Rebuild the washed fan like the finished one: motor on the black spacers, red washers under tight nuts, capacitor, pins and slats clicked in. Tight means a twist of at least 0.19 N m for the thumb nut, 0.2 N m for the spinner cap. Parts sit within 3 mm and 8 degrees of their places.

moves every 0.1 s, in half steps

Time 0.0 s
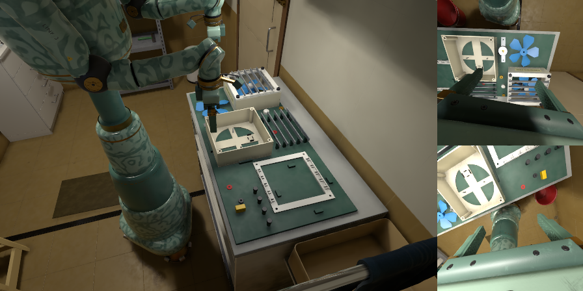C547 R489633407500600500506500400110e418576388 L489623496500600500493500600110e418574506

hold
hold
Re505500483
hold
hold
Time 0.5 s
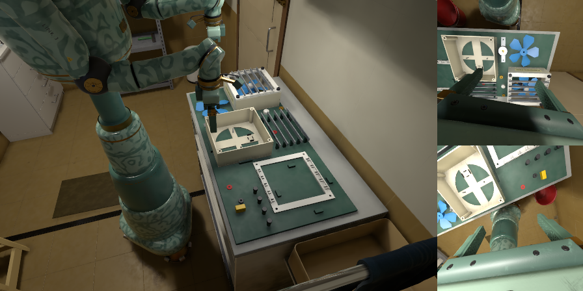C547 R489633407500600500506500400110e419576385 L489623496500600500493500600110e418574506

hold
L498498500
hold
hold
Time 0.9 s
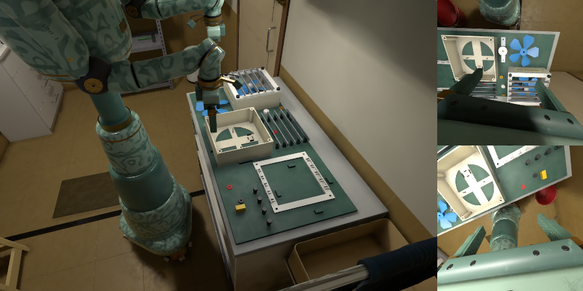C547 R489633407500600500506500400110e419576385 L489623497500600500493500600110e418574506

B500499498
B503492488
B507481471
R501500494 B510470453
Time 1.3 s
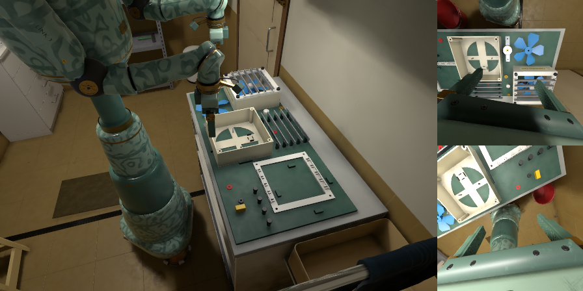C547 R489632401501600499502499400110e418576381 L492623491500600500497500600110e422574501

B512462441
B513458435
B513458435
B511462441
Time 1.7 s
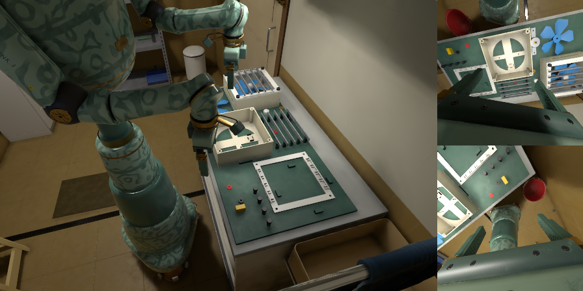C547 R486633361500600500482500402110e413576360 L507623448500600501517500598110e438574478

B509469453
B506480469
hold
hold
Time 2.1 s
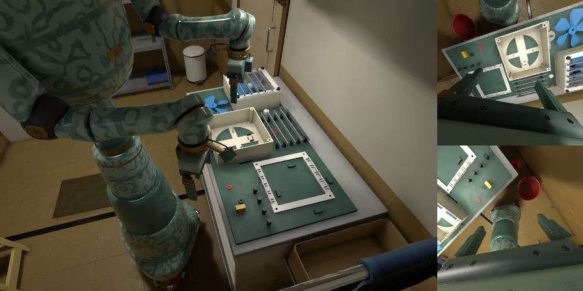C547 R482633347500600500475500403110e408576349 L510623432500600501525499597110e445574464

hold
hold
hold
hold
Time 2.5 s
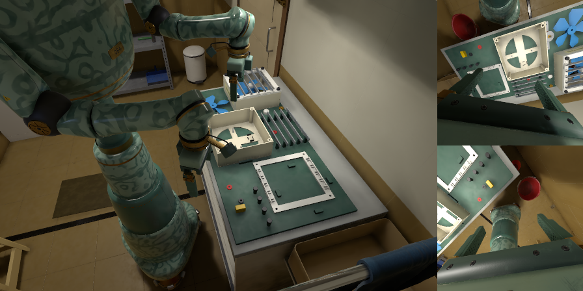C547 R482633349500600500475500403110e408576350 L510623433500600500525500597110e445574465

hold
hold
hold
hold
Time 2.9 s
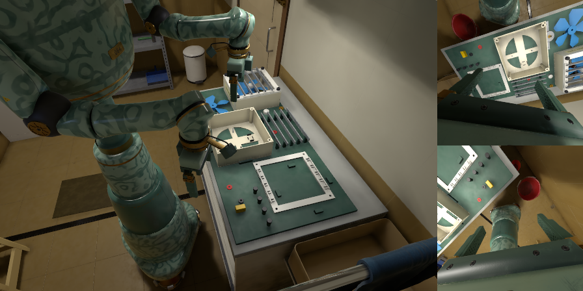C547 R482633349500600500475500403110e408576350 L510623434500600500525500597110e445574464

hold
R500504498 L500502498
R500512498e500512500 L500512498e500512500
R500524500e500528500 L500526502e500528500
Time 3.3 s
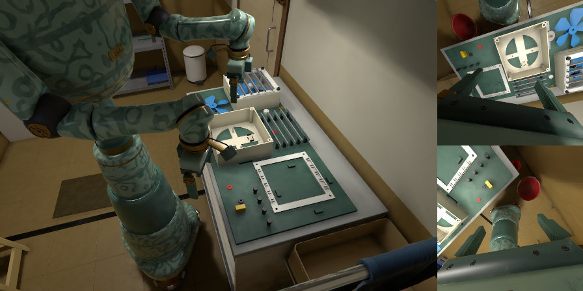C547 R482635348500600500475500403110e409577349 L510625433500600500525500597110e445575465

R498538502e500540500 L498538502e500540500
R498548502e500542498 L498546500e500542502
R500550500e500542498 L500550498e500542502
R500548498e502542498 L500548500e500542502
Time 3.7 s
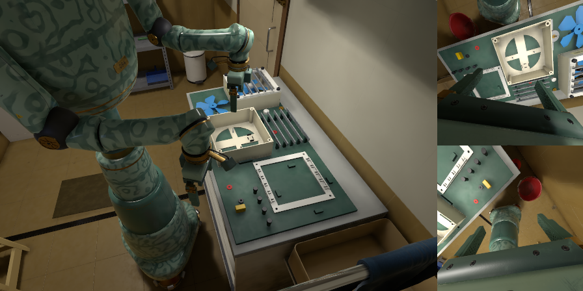C547 R482645348500600500475500403110e409586349 L510635433500600500525500597110e445584465

R500544500e500542498 L500544500e500542500
R500542500e500542500 L498542500e500542500
R500538500e500542502 L498538500e500542498
R498538500e500542500 L500538500e500542500
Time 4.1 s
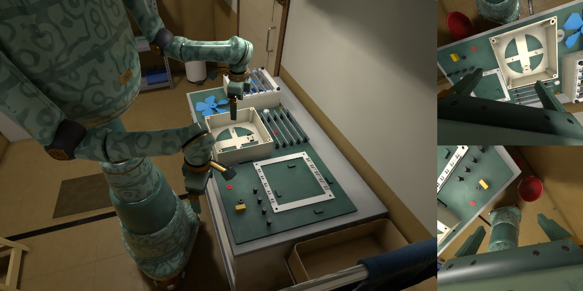C547 R482653348500600500475500403110e409594349 L510644433500600500525500597110e445593465

R498540500e500542500 L500540500e500542500
R498542500e500542500 L500542500e500542500
R500540502e500542502 L500540500e500542500
R500542502e500542500 L500542500e500542500
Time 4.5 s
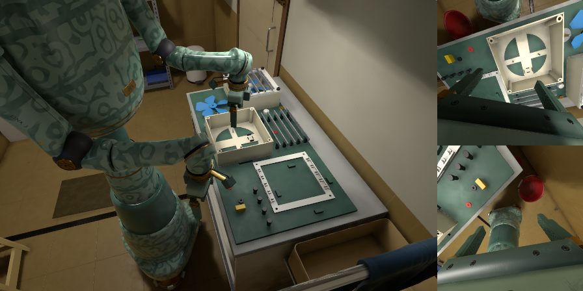C547 R482662348500600500475500403110e408603349 L510653433500600500525500597110e445601465

R500540500e500542500 L500540500e500542500
R500540498e500542500 L498540500e500542500
R500536500e500542502 L498538500e500544498
R500528500e499544504 L500530500e499544496
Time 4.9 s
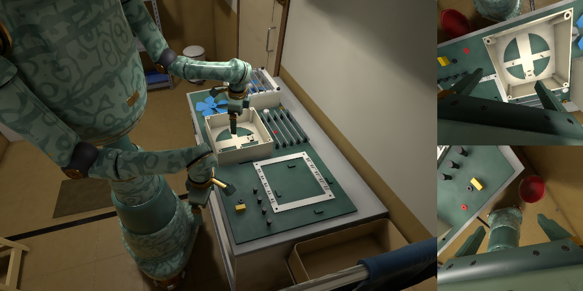C547 R482671348500600500475500403110e409612349 L510661433500600500525500597110e445610465

R498516500e499530504 L500516500e499530496
hold
R500500500
hold
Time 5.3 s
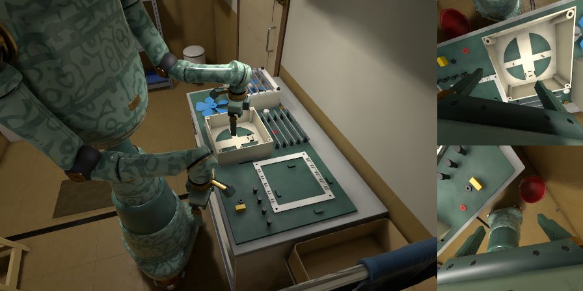C547 R482672348500600500475500403110e408616350 L510662433500600500525500597110e445614464

hold
hold
L500498500
Re499516506 Le499516494
Re500528510 Le498528490
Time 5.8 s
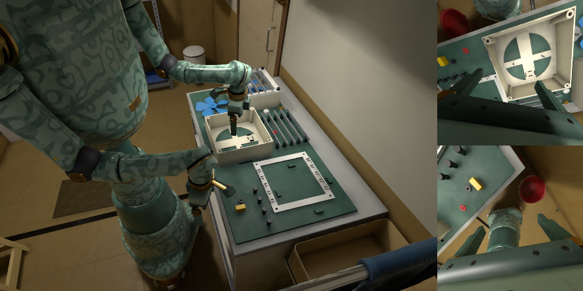C547 R482672348500600500475500403110e408617350 L510662433500600500525500597110e445615464

Re500530512 L498502500e498532488
R500498500e502522510 L500500500e500524490
Re501514506 Le501514494
hold
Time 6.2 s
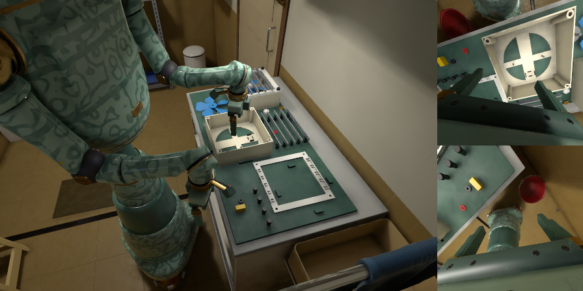C547 R482672348500600500475500403110e409622352 L510663433500600500525500597110e445620462

hold
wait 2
R500500500
Re500500465
R502500502e502498429
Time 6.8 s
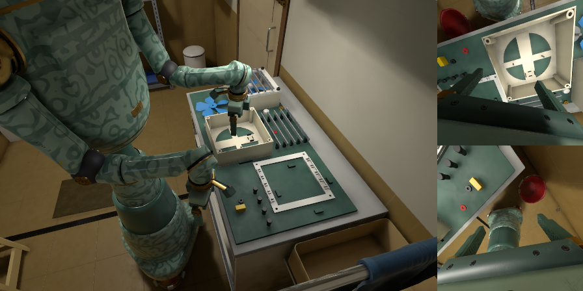C547 R482672349500600500475500403110e409622350 L510663433500600500525500597110e445620462

Re507492412
R500500500e511484411
R500498502502500500500e517476410
R499498504e523470411
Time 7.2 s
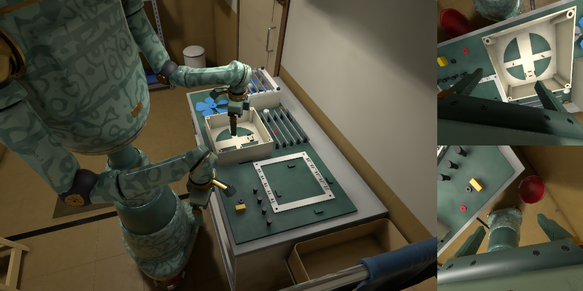C547 R482672348500600499475499403110e411619332 L510663433500600500525500597110e445620462

R499500504502498500500e528464416
Re533458423
Re536450429
R498500502e540446438
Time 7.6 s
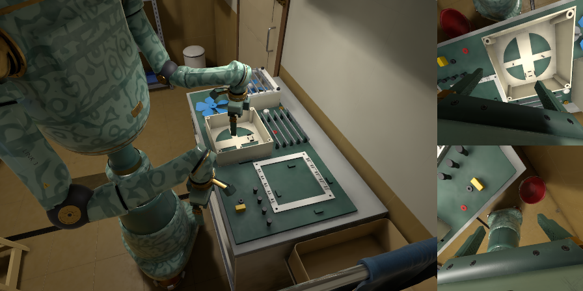C547 R482672348501600499475499403110e418611316 L510663433500600500525500597110e445620462

Re541444446
Re545442454
R498498500e544440462
R498498500e546440470
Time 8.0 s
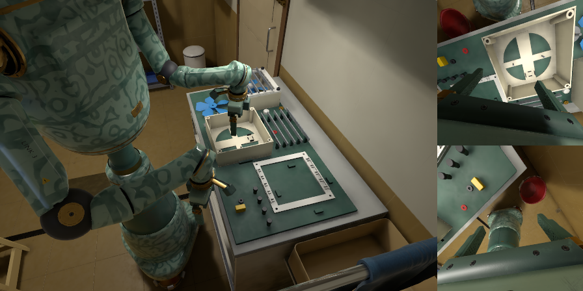C547 R482672348501600499475499403110e427599306 L510663433500600500525500597110e445620462

R498500502502498502500e547438478
R496500501e548438484
Re547436490
Re542444499
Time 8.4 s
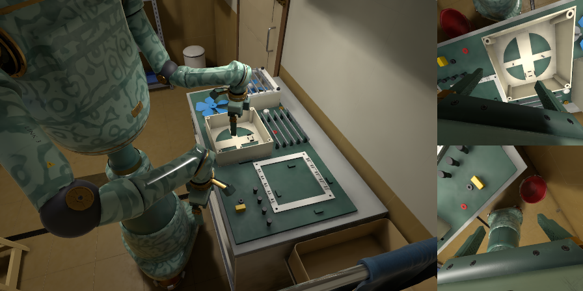C547 R482672348501600500475500403110e436586302 L510663433500600500525500597110e445620462

hold
hold
R498500500
hold
hold
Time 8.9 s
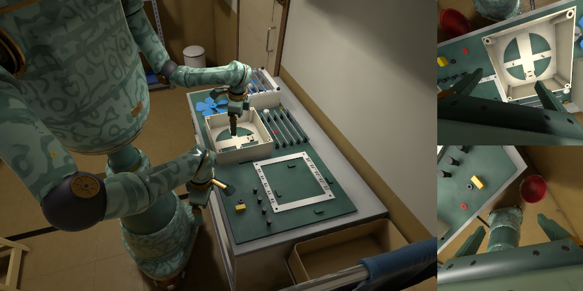C547 R482672348500600500475500403110e439582302 L510663433500600500525500597110e445620462

Le507500517
Le522494547
Le537484571
Le546474577
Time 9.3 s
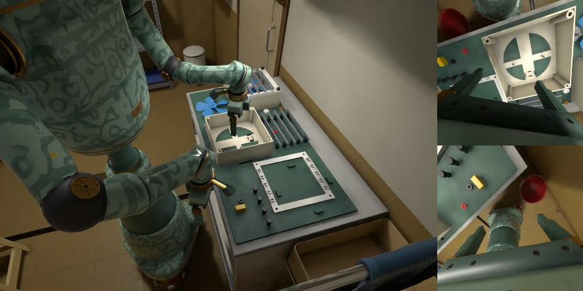C547 R482672348500600500475500403110e439582302 L510662433500600501525499597110e449619470

L498500500e549466575
L498500500e551460570
L498500500e553454562
Le554448554
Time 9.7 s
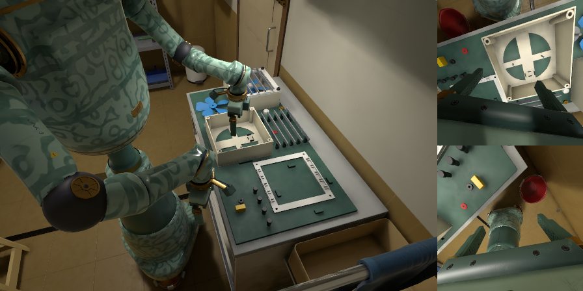C547 R482672348500600500475500403110e439582302 L510663433501600501525499597110e460611485

L498500500e553444546
L498500502e551442538
Le550442530
Le548440522
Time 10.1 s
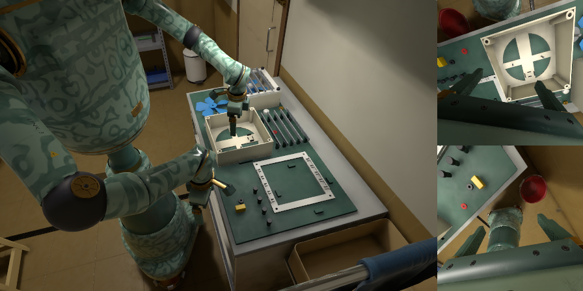C547 R482672348500600500475500403110e439582302 L510663433501600500525499597110e470599493

Le547440514
L500498502500500502500e544440509
Le541440503
Le538440499
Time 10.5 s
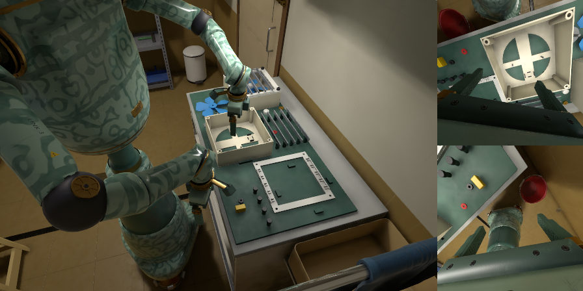C547 R482672348500600500475500403110e439582302 L510663433500600500525500597110e479586495

L500500502e528456497
L498500502500500500500
hold
hold
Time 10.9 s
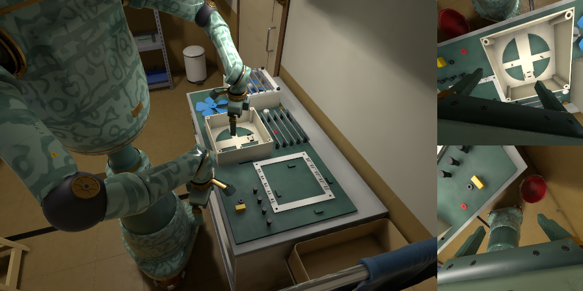C547 R482672348500600500475500403110e439582302 L510663433500600500525500597110e483581494

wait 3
L500498500
Re506498497 Le503504504
hold
Re503504493 Le503508506
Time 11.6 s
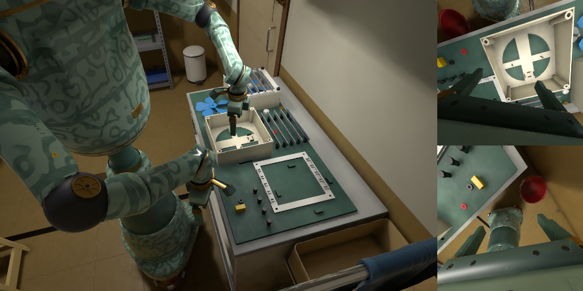C547 R482672348500600500475500403110e440582302 L510663433500600500525500597110e483582495

R500496500e501506494 Le503508506
Re503510493 Le503510506
Re503508493 Le505508505
Re503510493 L498498500e505510507
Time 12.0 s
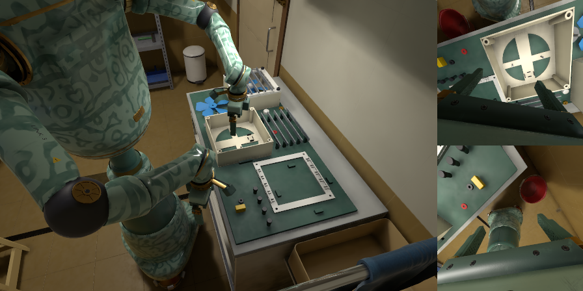C547 R482672348500600500475500403110e440584300 L510663433500600500525500597110e484583496

Re503512491 Le505512507
Re503512491 L500498500e505514507
Re502514489 Le505516507
R500498498e504514489 Le505516507
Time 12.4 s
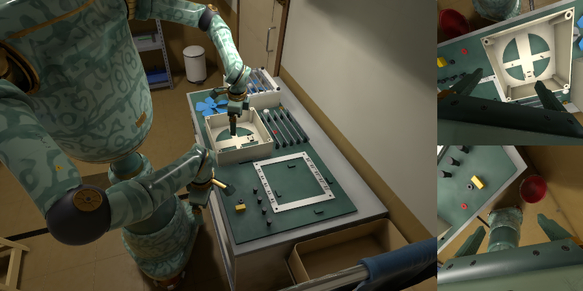C547 R482672348500600500475500403110e441586298 L510662433500600500525500597110e485586497

Re504514489 Le505518507
Re505516491 Le507516507
Re505518491 Le507518507
Re506518489 Le507520507
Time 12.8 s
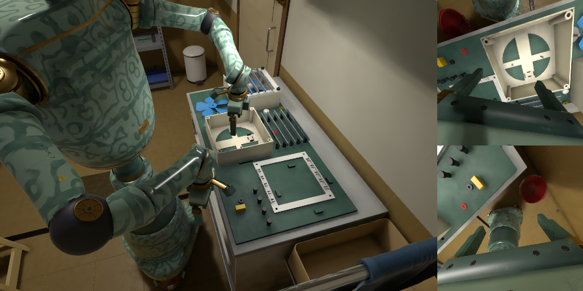C547 R482672348500600500475500403110e441589296 L510662433500600500525500597110e486590499

Re506518489 Le507520507
R500498500498500500500e506518489 Le507520507
Re507518491 Le507520507
Re506518489 Le509520507
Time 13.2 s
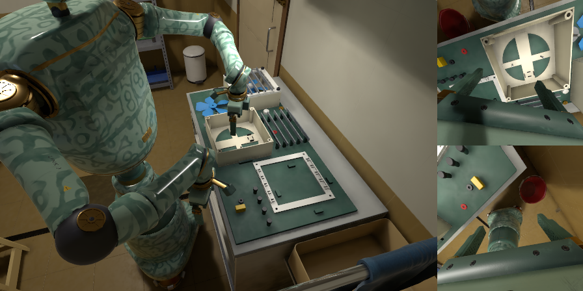C547 R482672348500600500475500403110e442593293 L510662433500600500525500597110e488594501

Re506518489 Le509520507
R500500498e506518489 Le509522507
Re504518489 Le509522505
Re505518491 Le509520505
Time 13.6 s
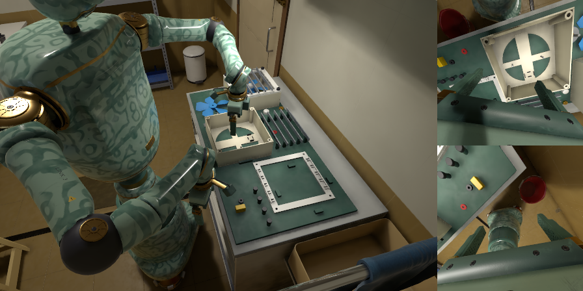C547 R482672348500600500475500403110e443597291 L510662433500600500525500597110e490599502

Re507516493 Le509518505
Re507516493 L500500502e509518505
Re507516493 Le509518503
Re507516493 Le509518503
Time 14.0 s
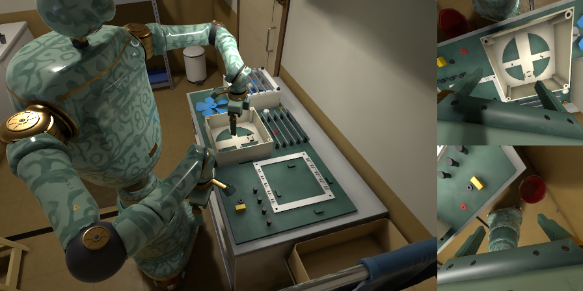C547 R482672348500600500475500403110e444600289 L510662433500600500525500597110e492603503

Re507516493 Le509518503
Re507516493 Le509518503
R500500500e507516493 Le511518502
R500500498e507516493 Le511520502
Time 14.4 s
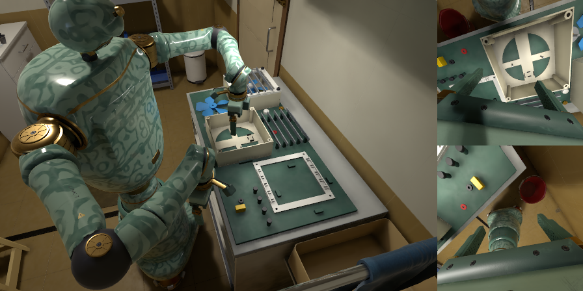C547 R482672348501600500475500403110e446604288 L510662433500600500525500597110e493607503

Re507518493 Le510520500
Re507516495 Le510518500
Re507516495 Le510518500
Re507516495 Le510518500
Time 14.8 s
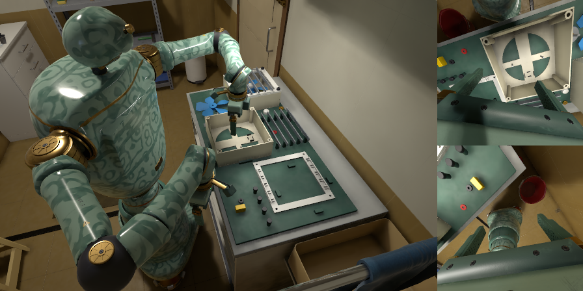C547 R482672348500600500475500403110e447607286 L510662433500600500525500597110e495611504

R500500500e507516495 Le510518500
Re508516497 Le510518500
Re508514497 Le510516500
R500500500e508514497 Le510516498
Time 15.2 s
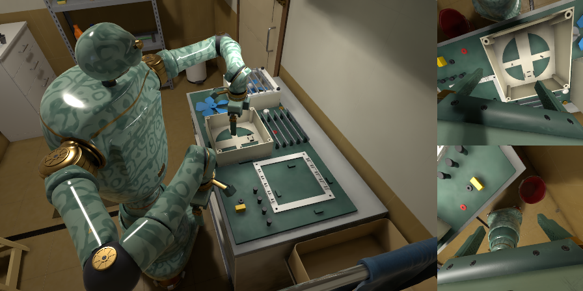C547 R482672348500600500475500403110e448611285 L510662433500600500525500597110e497614504

Re508516497 Le510518498
Re508516497 L500500500e510516498
Re508516497 Le510518498
R500500498e508514497 Le510516498
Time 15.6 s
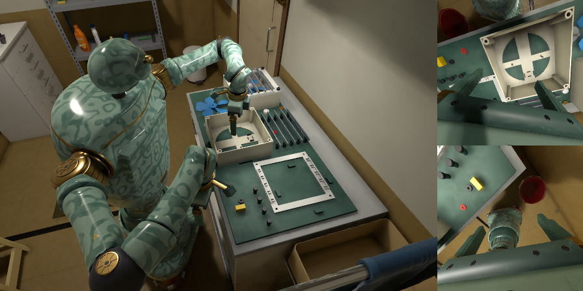C547 R482672349500600500475500403110e450614284 L510662433500600500525500597110e499618504

Re506512499 L500500500e508512497
Re506510499 Le506512497
Re504510499 Le506510497
R500502500e506510501 Le504510499
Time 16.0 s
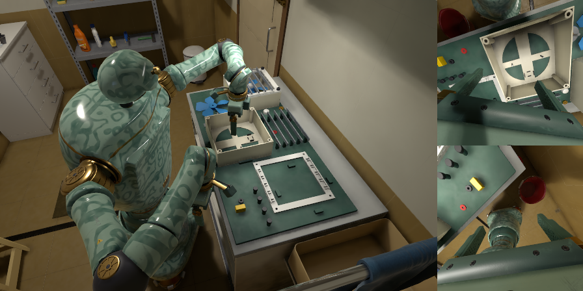C547 R482672348500600500475500403110e451616283 L510662433500600500525500597110e501620504

Re504510501 Le506510499
R500502500498500500500
Re504506501 L500502502e504506497
Le504508497
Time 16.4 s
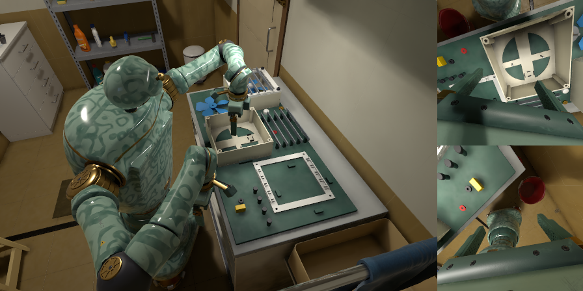C547 R482672348500600499475500403110e451617283 L510662433500600500525500597110e501622503

hold
hold
Re500506498 Le502500498
hold
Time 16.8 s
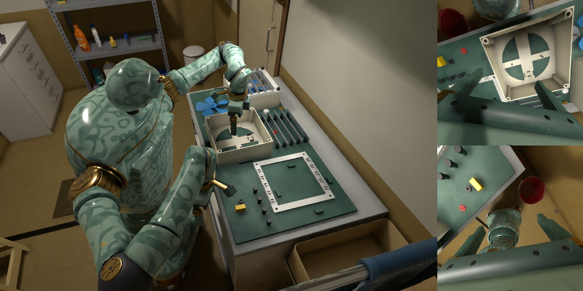C547 R482672348500600499475499403110e452618283 L510662433500600500525500597110e502623503

hold
hold
hold
R496496489500502500487 L500506486500506500494
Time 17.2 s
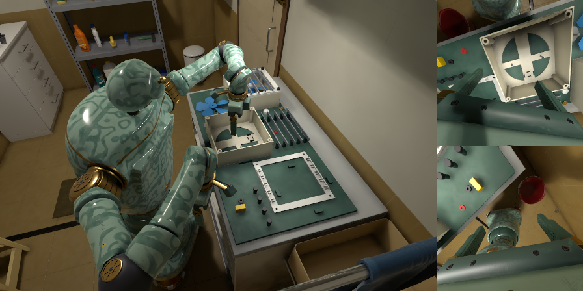C547 R482672348500600499475500403110e452618283 L510663433500600500525500597110e502623503

R493490473500506500460 L500514465500512500476
R488484451500510500471 L501526435500524500500
R483478438500514500468 L501538411500536500479
R482478430500516500500 L502546392500546498500e555542393
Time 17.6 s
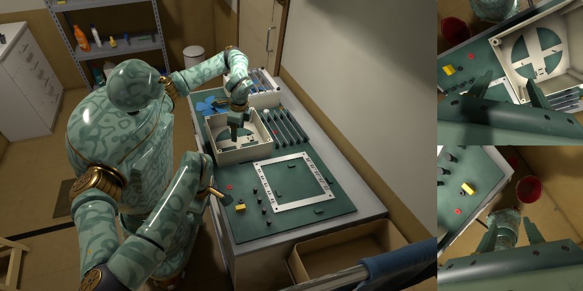C547 R479669340500600500468500405039e443618278 L510668421500600500541500591065e509625492

R481480428500514500500 L502550382498548498478
R482484432500514500500 L503554378498550500500
R483490440500514500500 L503556380498552500491
R489504461 L501560380498552498500e512570382
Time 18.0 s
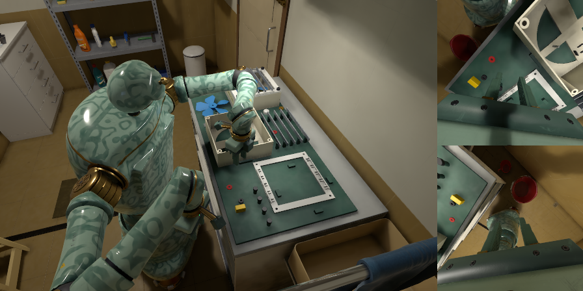C547 R476666327501600501460501409038e429621271 L511677399499600500567500575034e517636467

R495514483498504500500 L502562384498550498500e501576386
R499512496 L503564398498546498500e491576400
L502564416498540498500
L501552447498528498500
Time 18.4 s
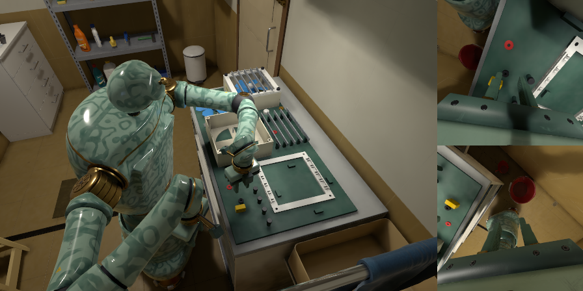C547 R475668323501600500457500410038e427623270 L511692375499600500589500545034e515650445

L500538476498514498500
L501520494498506498500
hold
R498500500
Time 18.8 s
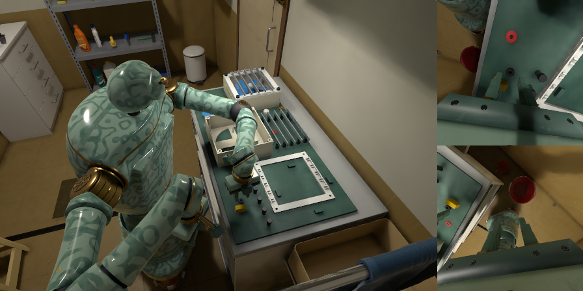C547 R475668323501600500457500410038e427623270 L511697372500600499592500538034e514655443

hold
hold
hold
L498514502
L498530502
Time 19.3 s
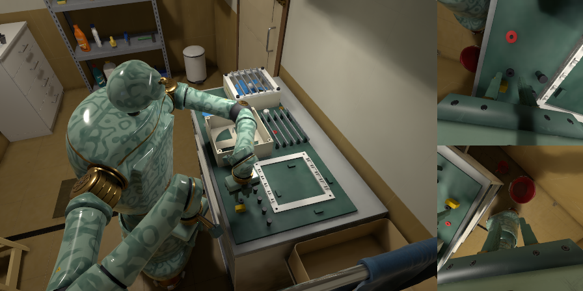C547 R475668323501600500457500410038e427623270 L511699372500600499592500538034e514656443

L498538502
L496534501
L496520501
L498506500
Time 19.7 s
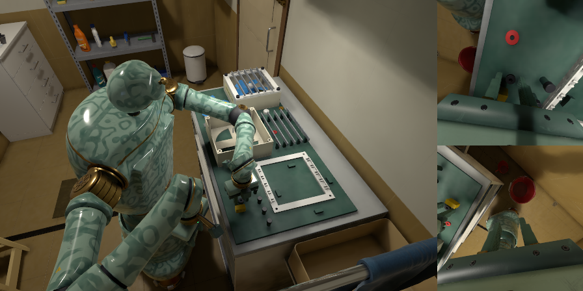C547 R475668323501600500457500410038e427623270 L511705372500600499592500538034e513661443

hold
L500500500500500500481
hold
hold
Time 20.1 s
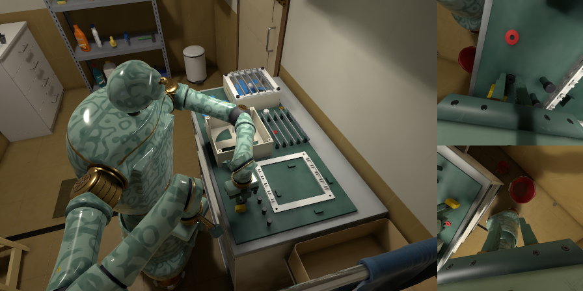C547 R475668323501600500457500410038e427623270 L511705372500600499592500538019e513661443

hold
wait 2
L499484504500498500500
L500466512e506480509
L501446538500494500500e514464534
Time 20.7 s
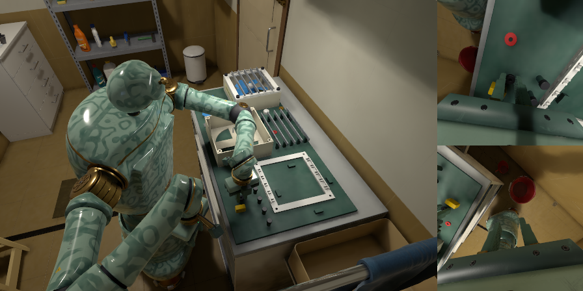C547 R475668323501600500457500410038e427623270 L511701374500600499592500539019e514659444

L502434569500492500500e519450564
L505430597500488500500e518440592
L508430614502486502500e511440608
L507438625502486502500
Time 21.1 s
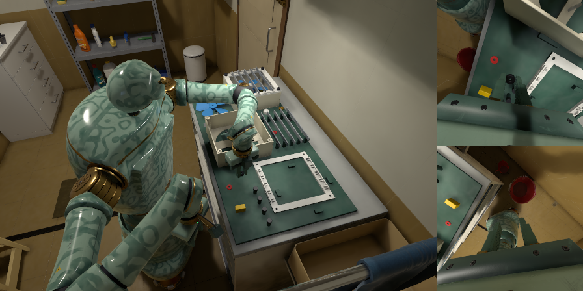C547 R475668323501600500457500410038e427623270 L513686394501600499588500547019e517648462

L506446629502488502500
L505458633502488502500
L505470635502486502500e460482631
L505496625502488502500
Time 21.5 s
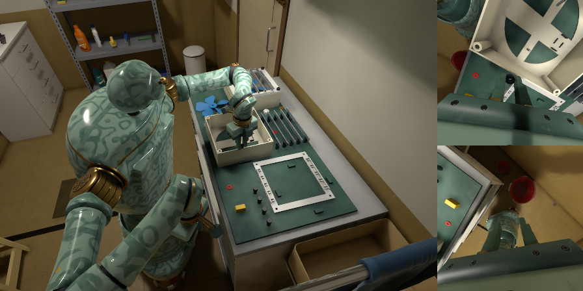C547 R475668323501600500457500410038e427623270 L514679421501600498583500555019e512641489

L506524606502488502500
L503554575502490500500
L502572544502492500500
L499568520
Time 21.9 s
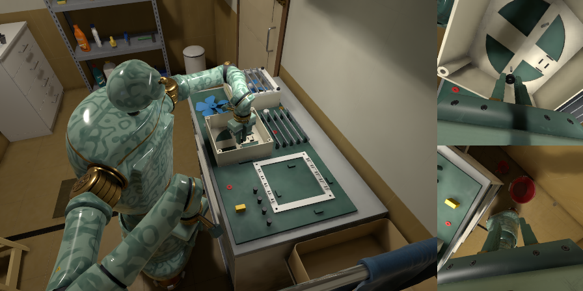C547 R475668323501600500457500410038e427623270 L515691435501600500580500561019e503648505

L499550506500498500500
L498526500
hold
hold
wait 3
